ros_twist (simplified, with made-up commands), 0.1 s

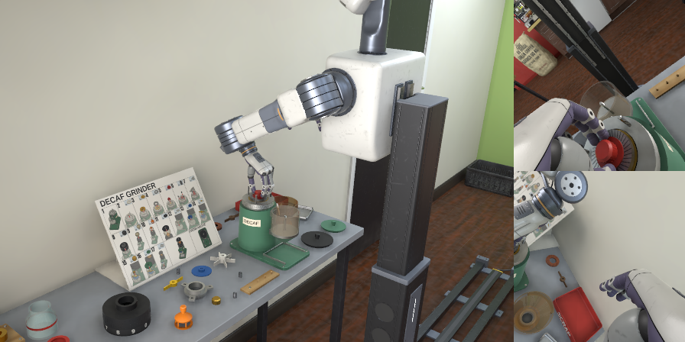R 450 -300 396, 0 0 -100, 87 50 0, 96, tips 15 -12 123, 21 106 124, 4 106 125, -13 107 122, -28 104 102. L 450 -29 215, -1 -1 -100, 100 2 -1, 30, tips 14 -24 124, 24 -69 126, 7 -69 125, -10 -40 66, -21 -39 60. Base. Camera -642 1353 961, 58 -73 -36, -77 -63 3

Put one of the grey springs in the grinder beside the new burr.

right_twist: {linear: {x: 0.000, y: 0.000, z: 0.000}, angular: {x: 0.00, y: 0.00, z: 0.00}}
right_gripper: {position: 0.096}
right_thumb: {thumb_x: 0.000, thumb_y: 0.000, thumb_z: 0.000}
right_index: {index_x: 0.000, index_y: 0.000, index_z: 0.000}
right_middle: {middle_x: 0.000, middle_y: 0.000, middle_z: 0.000}
right_ring: {ring_x: 0.000, ring_y: 0.000, ring_z: 0.000}
right_little: {little_x: 0.000, little_y: 0.000, little_z: 0.000}
left_twist: {linear: {x: -0.001, y: 0.004, z: 0.103}, angular: {x: 0.00, y: 0.00, z: 0.00}}
left_gripper: {position: 0.029}
left_thumb: {thumb_x: 0.000, thumb_y: 0.000, thumb_z: 0.000}
left_index: {index_x: 0.000, index_y: 0.000, index_z: 0.000}
left_middle: {middle_x: 0.000, middle_y: 0.000, middle_z: 0.000}
left_ring: {ring_x: 0.000, ring_y: 0.000, ring_z: 0.000}
left_little: {little_x: 0.000, little_y: 0.000, little_z: 0.000}
cmd_vel: {linear: {x: 0.000, y: 0.000}, angular: {z: 0.00}}
